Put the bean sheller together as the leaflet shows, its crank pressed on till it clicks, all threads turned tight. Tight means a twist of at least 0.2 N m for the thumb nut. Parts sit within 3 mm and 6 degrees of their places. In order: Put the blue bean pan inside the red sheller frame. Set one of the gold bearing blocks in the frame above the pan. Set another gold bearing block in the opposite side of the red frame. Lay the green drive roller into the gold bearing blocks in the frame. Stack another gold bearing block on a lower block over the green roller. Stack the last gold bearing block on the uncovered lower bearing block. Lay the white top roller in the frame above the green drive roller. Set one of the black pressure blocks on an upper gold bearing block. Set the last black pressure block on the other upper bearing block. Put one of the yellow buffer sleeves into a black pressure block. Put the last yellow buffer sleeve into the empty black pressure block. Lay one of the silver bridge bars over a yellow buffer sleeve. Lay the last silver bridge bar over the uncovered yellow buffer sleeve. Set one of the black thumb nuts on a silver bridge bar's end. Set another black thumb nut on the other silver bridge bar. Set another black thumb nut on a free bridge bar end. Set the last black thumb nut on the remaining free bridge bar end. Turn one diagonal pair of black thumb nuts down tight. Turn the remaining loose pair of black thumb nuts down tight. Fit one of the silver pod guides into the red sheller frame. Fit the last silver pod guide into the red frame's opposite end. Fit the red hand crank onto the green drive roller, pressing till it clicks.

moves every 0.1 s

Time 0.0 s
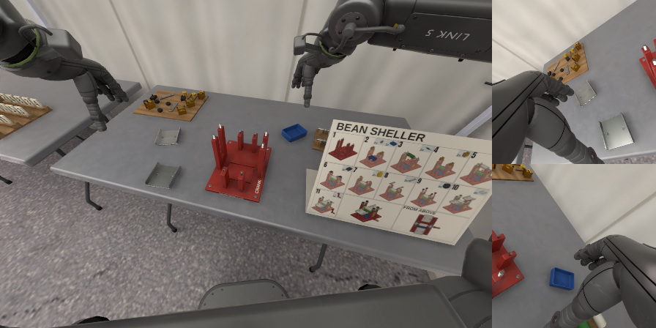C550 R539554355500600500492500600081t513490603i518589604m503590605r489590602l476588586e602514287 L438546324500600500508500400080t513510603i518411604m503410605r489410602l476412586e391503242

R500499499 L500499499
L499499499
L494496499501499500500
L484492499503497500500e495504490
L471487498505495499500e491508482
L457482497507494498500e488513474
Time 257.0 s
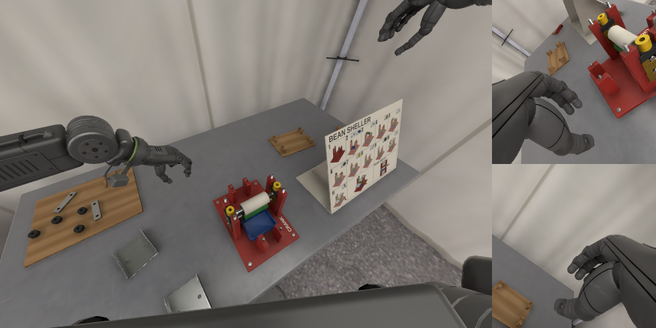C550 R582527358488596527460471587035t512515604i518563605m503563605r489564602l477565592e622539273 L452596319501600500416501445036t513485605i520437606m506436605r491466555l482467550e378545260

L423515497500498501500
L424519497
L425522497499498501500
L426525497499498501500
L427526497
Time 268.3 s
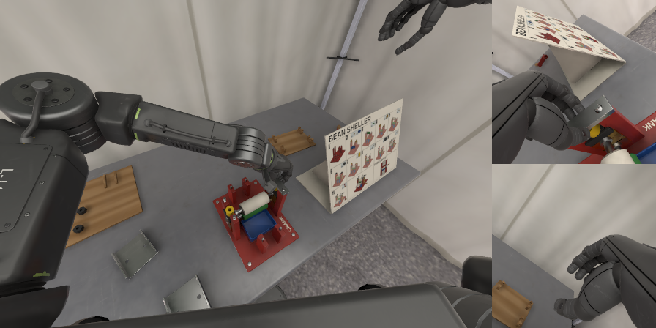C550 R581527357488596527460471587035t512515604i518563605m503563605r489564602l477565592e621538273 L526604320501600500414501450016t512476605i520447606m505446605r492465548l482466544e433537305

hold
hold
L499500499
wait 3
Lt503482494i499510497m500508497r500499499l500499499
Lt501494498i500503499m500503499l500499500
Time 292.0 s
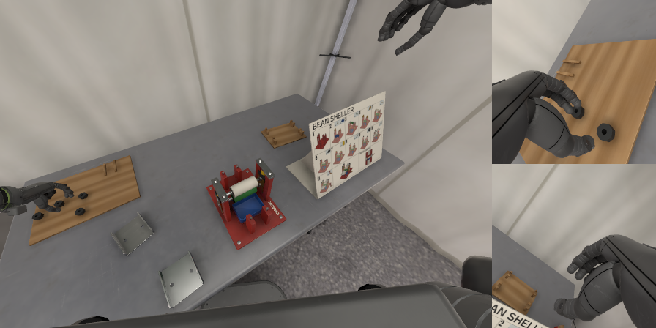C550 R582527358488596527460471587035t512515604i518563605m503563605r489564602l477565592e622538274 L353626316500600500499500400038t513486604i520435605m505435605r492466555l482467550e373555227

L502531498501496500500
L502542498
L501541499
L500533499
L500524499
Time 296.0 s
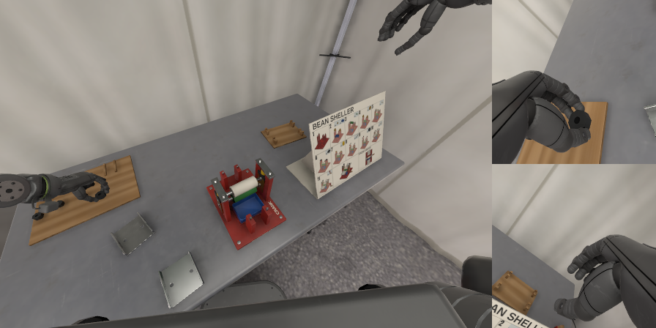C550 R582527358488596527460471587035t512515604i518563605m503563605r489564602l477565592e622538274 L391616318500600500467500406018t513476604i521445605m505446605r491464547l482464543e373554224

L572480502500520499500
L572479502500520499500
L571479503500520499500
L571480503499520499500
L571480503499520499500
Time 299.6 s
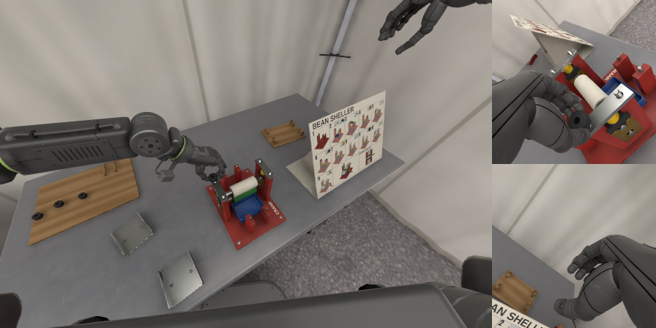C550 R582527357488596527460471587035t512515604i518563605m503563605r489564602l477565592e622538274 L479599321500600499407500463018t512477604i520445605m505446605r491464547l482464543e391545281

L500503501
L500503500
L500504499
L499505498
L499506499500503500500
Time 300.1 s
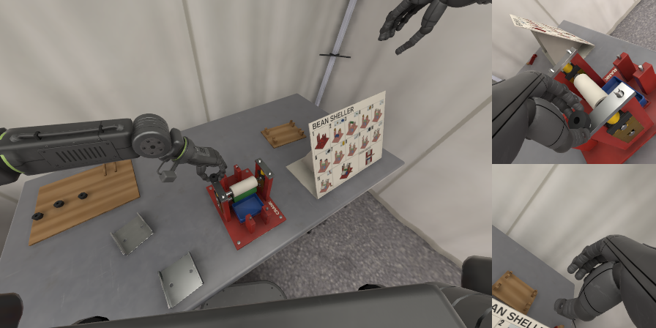C550 R582527357488596527460471587035t512515604i518563605m503563605r489564602l477565592e622539274 L479600321501600499407500463018t512476604i520445605m505446605r491464547l482464543e391545281

L499505499500522501500
L498503499500544501500
L498502498500562501500e522517523
L499502498500567499500
L499501498499551498500
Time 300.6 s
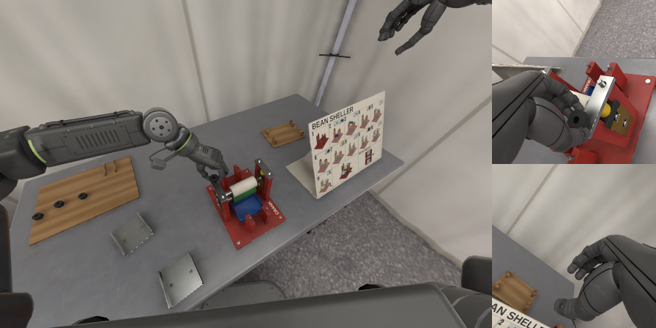C550 R582527358488596527460471587035t512515604i518563605m503563605r489564602l477565592e621539274 L479601321498600500401498516018t513476604i520445605m504445605r491464547l482464543e396550287

L499501498499530498500
hold
hold
hold
hold
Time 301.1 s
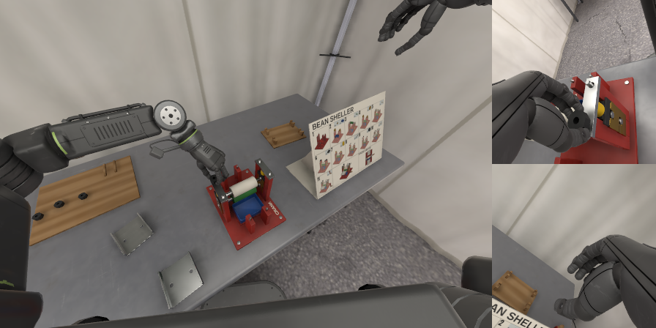C550 R582527357488596527460471587035t512515604i518563605m503563605r489564602l477565592e622539273 L479601321500600499409500540018t512476604i520445605m504445605r491464547l482464543e400552290

Lt501489497i499506498m501505498
Lt500499500i500500501m500501500
Lt500501500i500499500m500499500
Lt500501500i500498500m500498500
Lt500501500i500498500m500498500
Lt500502500i500497500m500498500
Lt501507500i500494500m500494500r500501503l500502502
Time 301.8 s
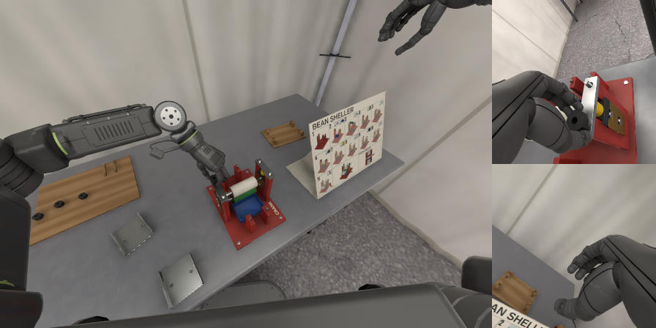C550 R582527357488596527460471587035t512515604i518563605m503563605r489564602l477565592e622539273 L479602321499600499409500541025t512479604i520442605m504442605r491464547l482465543e400553290

Lt501506500m501493500l500501502
Lm501496500r500501506l501502505
Lr500501504l500501502
L498490499l501502503
L497473499500499500500r500500502l501501502e498487498
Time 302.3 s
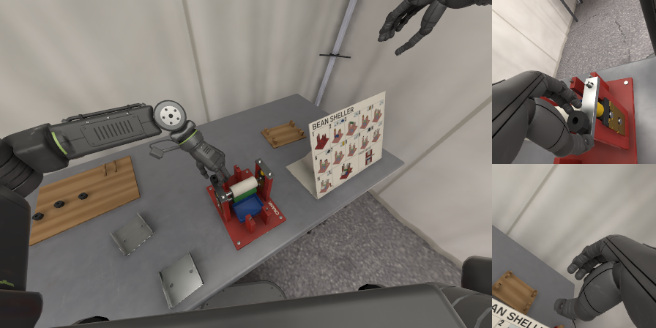C550 R582527357488596527460471587035t512515604i518563605m503563605r489564602l477565592e622539273 L479600321500600499409500541035t513485604i520437605m505437605r491466553l482467547e400552290

L487466500501494500500e489482490
L473474501501487500500r500500502
L459490502500480500500r500500502l500500501
L450503502500477500500
L447510502500475500500
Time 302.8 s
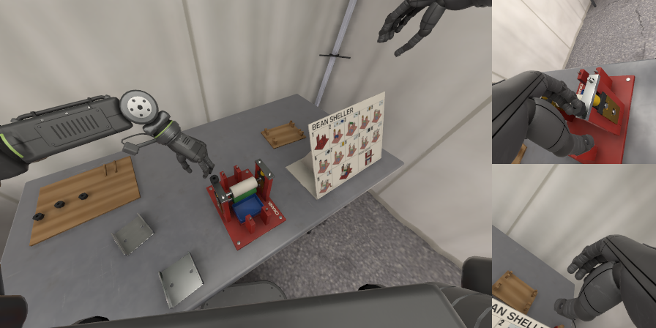C550 R582528357488596527460471587035t512515604i518563605m503563605r489564602l477565592e622539273 L467594322500600499402500521035t513485604i520437605m505437605r491466555l482468549e391549282

L447512503500475500500
L448513502500475500500l500499501
Re499501501 L448513503500475500500e476503460
L448513502500475500500e479502460
L447513503500474501500e482501461
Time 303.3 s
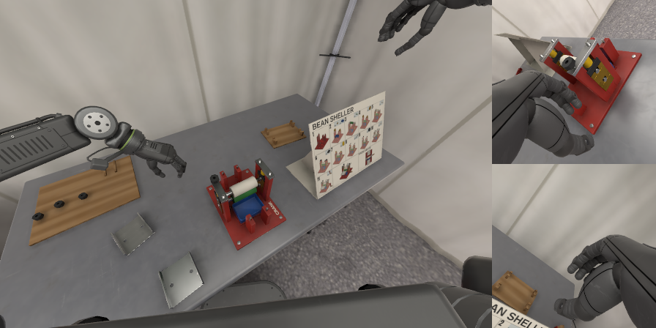C550 R582527357488596527460471587035t512515604i518563605m503563605r489564602l477565592e622538273 L446599324500600499401500486035t513485604i520437605m505437605r491466556l482467550e380550265

L447514503500474501500
L447514503500474501500
L448514503500475500500
L448513502500475500500
L448513502501475500500t500502500i500498500m500498500
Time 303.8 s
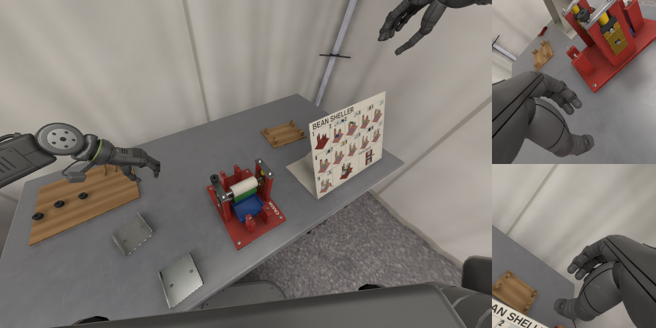C550 R582527358488596527460471587035t512515604i518563605m503563605r489564602l477565592e622538273 L425605326501600499412500452035t513485604i520437605m505437605r491466556l482467550e375552251

L447513502501475501500
L447514503501474501500
L448513503500474501500
L448513503500474501500
L448513502500475501500
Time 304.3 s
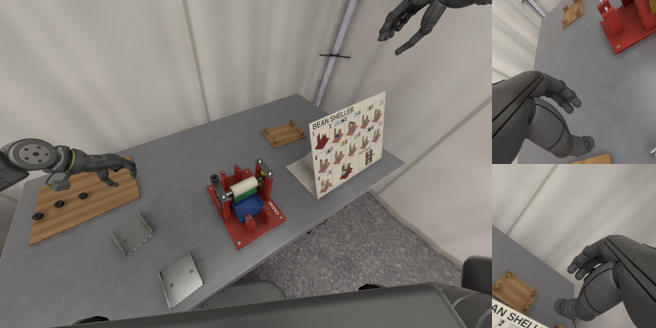C550 R582527358488596527460471587035t512515604i518563605m503563605r489564602l477565592e622538274 L407610327500600499432500427039t513487604i520435605m505435605r491466556l482467550e373553241

L448513503500475501500
L448513503500475500500
L448513503501475500500
L448513503501475501500
L448513502501474501500
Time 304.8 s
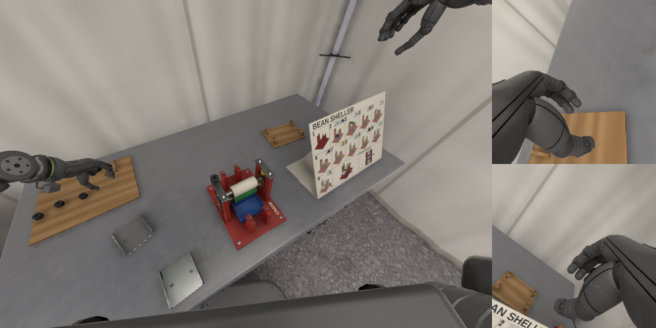C550 R582527358488596527460471587035t512515604i518563605m503563605r489564602l477565592e622538274 L386615329501600500460500408039t513487604i520435605m505435605r491466556l482467550e373554237

L448513502500474501500
L449513502500474501500
L449513503500475501500
L449513503500475501500
L448513503500475501500
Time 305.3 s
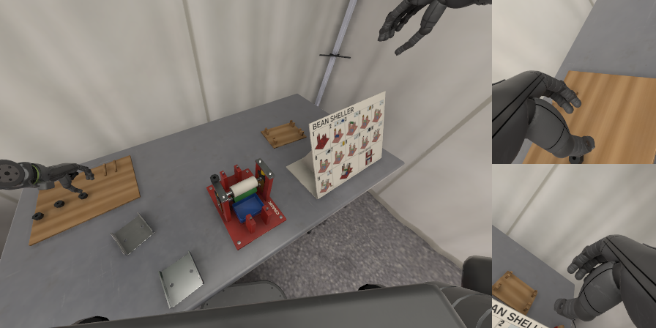C550 R582527358488596527460471587035t512515604i518563605m503563605r489564602l477565592e622538274 L363621331500600499498499400039t513487604i520435605m505435605r491466556l482467550e373555237

L448513504501474501500e501501515
L448513504501474501500
L457510503501478501500
L473506501
hold
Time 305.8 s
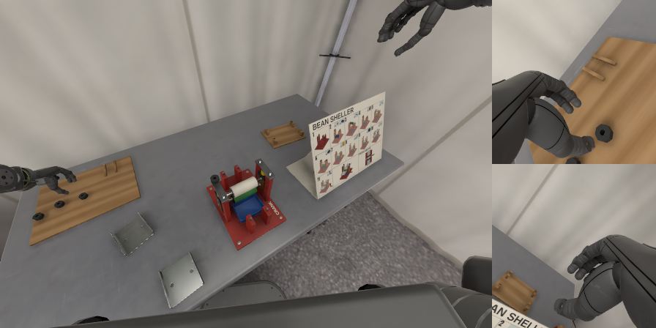C550 R582528358488596527460471587035t512515604i518563605m503563605r489564602l477565592e622539273 L346626332500600500527500404039t513487604i520435605m505435605r491466556l482467550e373556243

L497500500
hold
hold
L501516500
L501532500
L501543500
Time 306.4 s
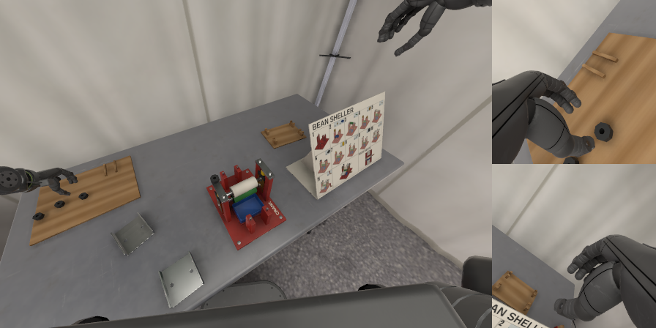C550 R582527358488596527460471587035t512515604i518563605m503563605r489564602l477565592e622539273 L346630332500600500528500404039t513487604i520435605m505435605r491466556l482467550e374557245

L501542500
L501533499500500500500
L501524499
L501514499
hold
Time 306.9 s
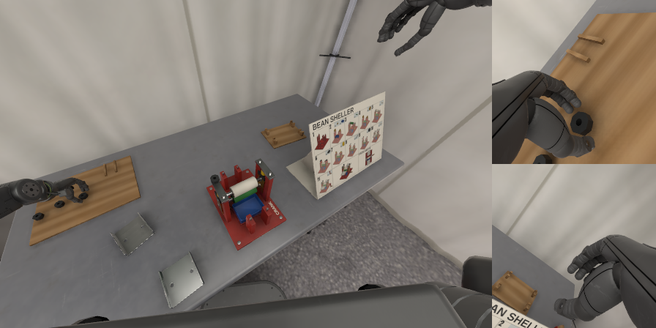C550 R582528358488596527460471587035t512515604i518563605m503563605r489564602l477565592e622539273 L346643332500600500527500404039t513487604i520435605m505435605r491466556l482467550e376562250

hold
Lt500497500i500503500m500503500
Lt500494500i500505500m500505500
Li500505500
Lt500495500i500505500m500505500
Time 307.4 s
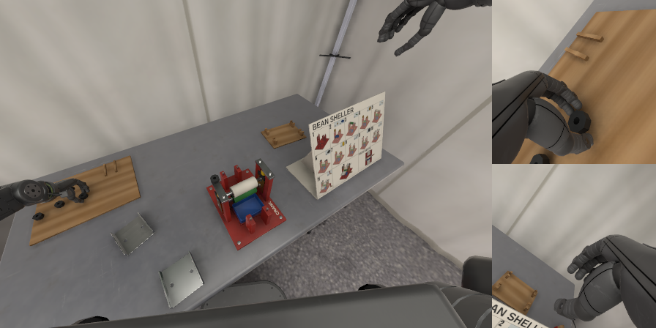C550 R582528358488596527460471587035t512515604i518563605m503563605r489564602l477565592e622539273 L346644332500600500527500404030t513482604i520439605m505439605r491466556l482467550e376563250

Lt500496500i500505500m500505500
Lt500496500i500505500m500505500
Lt500496500i500505500m500505500
Lt500501500m500505500
Lt500499500i500501500m500501500
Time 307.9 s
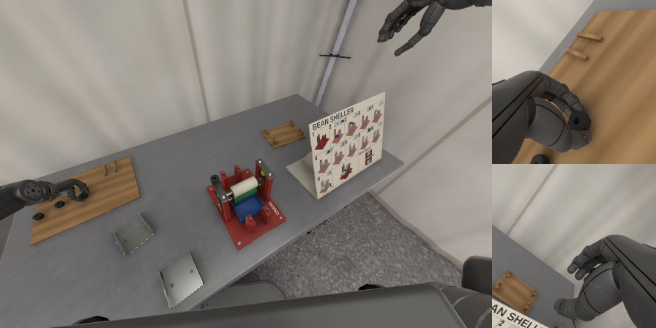C550 R582528358488596527460471587035t512515604i518563605m503563605r489564602l477565592e622539273 L346644332500600500527500404022t513480605i520445606m505445606r491466556l482467550e376563250

Lt501490497i499504498m500503498r500500499l500500499
Lt502480494i499507497m500506497r500500497l501500498
Lt502476492i499511497m499509496
L500498499i499511497l501500498
L501494499t502479493i498512496m500510496r500500498l501500498
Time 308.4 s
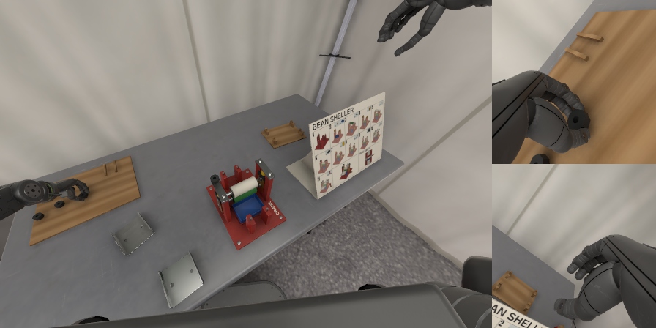C550 R582528358488596527460471587035t512515604i518563605m503563605r489564602l477565592e622539273 L346644332500600500527500404018t512476604i521445605m505445605r491466553l482467548e376563250

L501488499m500510496r500500498
L501478499r500500498l500500498
L500469499
L500460499r500500498l500500498
L500458499
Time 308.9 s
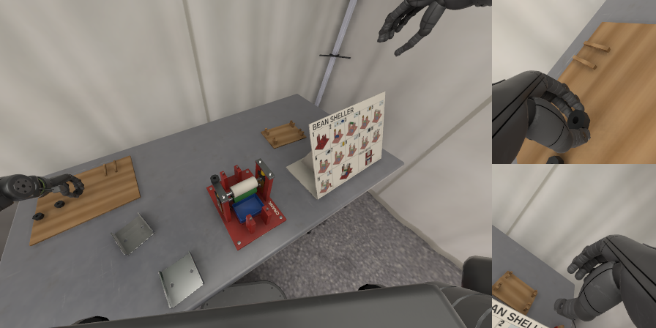C550 R582527358488596527460471587035t512515604i518563605m503563605r489564602l477565592e622539273 L346636332500600500528500404018t512477604i520446605m504446605r492466550l482467546e374559247

L500468499
L501481499t503479493r500499498l500499498
hold
hold
L500499499
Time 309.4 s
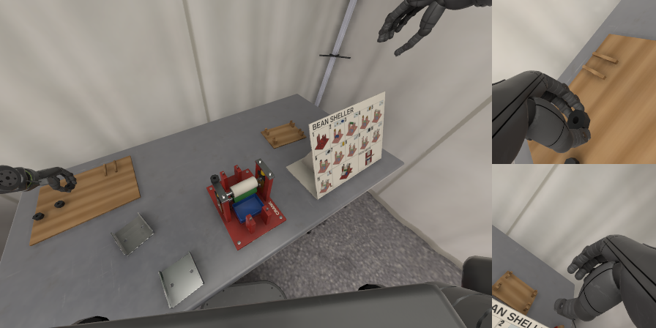C550 R582528358488596527460471587035t512515604i518563605m503563605r489564602l477565592e622539273 L346628332500600500527500404018t513477604i520446605m504446605r492465548l482466543e374557244

hold
L512494500500502500500r500499499l500499499
L533485501500506500500
L553477502500509500500
L566471503500511500500
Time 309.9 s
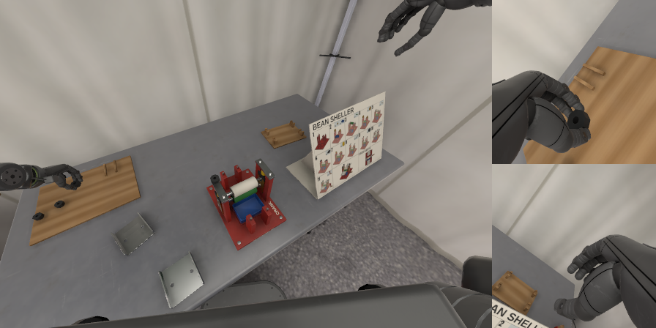C550 R582527358488596527460471587035t512515604i518563605m503563605r489564602l477565592e622539273 L356623333500600500522500402018t513477604i520446605m504446605r492465547l482465542e373556241

L570469503500511500500
L572469503500512500500
L572469503500512499500
L572469503500512499500
L572469503500512499500
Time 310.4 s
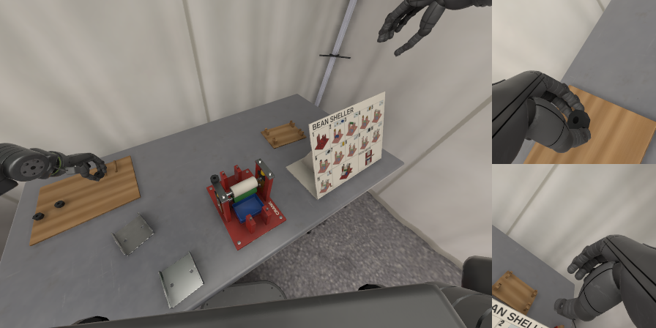C550 R582528358488596527460471587035t512515604i518563605m503563605r489564602l477565592e622539273 L384611334499600500506500400018t513477604i520446605m504446605r492465547l482465542e373554238

L572469504500512499500
L573469503500512499500
L573470503499512499500e503494526
L573470503500513500500e504494530
L573473503500513500500e507493535
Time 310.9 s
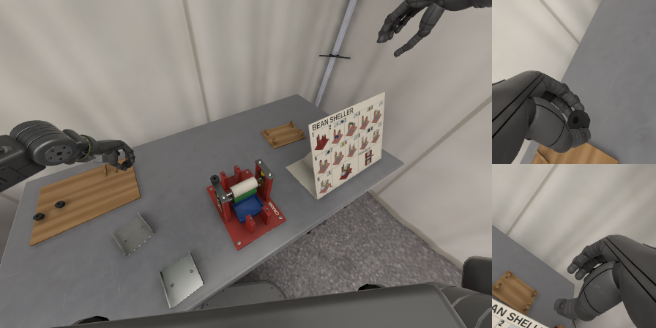C550 R582528358488596527460471587035t512515604i518563605m503563605r489564602l477565592e622539273 L412600336500600500490500401018t513477604i520446605m504446605r492465547l482465542e374553245

L573476503500512500500e511493538
L574479503500512499500e513493543
L575484503500512499500e517492547
L576488503500512499500
L577492503500512499500
